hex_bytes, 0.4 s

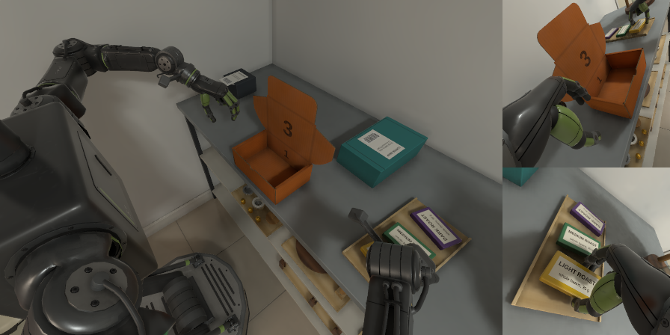R 283 578 171, -1 100 1, 94 0 35, 53, tips 15 12 124, 24 80 125, 7 80 125, -9 40 58, -21 39 53. L -123 453 615, 19 97 -17, -97 21 14, 57, tips 15 -11 125, 24 -83 126, 6 -83 125, -10 -40 66, -22 -40 59. Base. Camera 1428, -5 75 65, 100 7 0

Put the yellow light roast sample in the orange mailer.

8FB77C4B77FE7FF7AC99A8008008008008008008008008007F18197EF7FA80E7F18057FF7FF800800800677800800800800800800800800800800800800800800800800800800
